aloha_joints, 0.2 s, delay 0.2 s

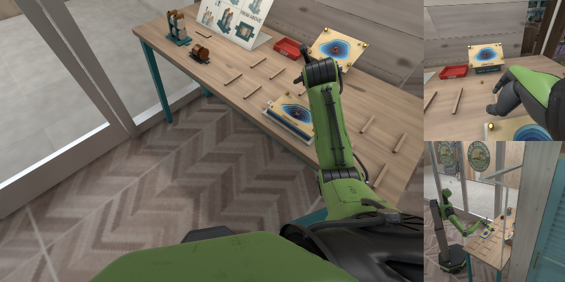R joints 25 32 102 -87 88, 612 -417 94, 59 9 -80, 19 -98 2, 18, tips 15 23 125, 15 70 126, 6 43 73, -10 40 66. Torso joints 659. Base. Head -8 58. Camera 119 -10 540, 53 -7 -85, -14 -99 0
[0.444, 0.562, 1.777, -1.517, 1.535, 0.19, 0.015, 0.023, 0.125, 0.015, 0.070, 0.126, 0.006, 0.043, 0.073, -0.010, 0.040, 0.066, 0.659, 0.000, 0.000, 0.000, -0.141, 1.011]

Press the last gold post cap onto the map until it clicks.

[0.551, 0.566, 1.418, -1.230, 1.499, 0.19, 0.015, 0.023, 0.125, 0.015, 0.070, 0.126, 0.006, 0.043, 0.074, -0.010, 0.040, 0.066, 0.659, 0.000, 0.000, 0.000, -0.141, 1.010]
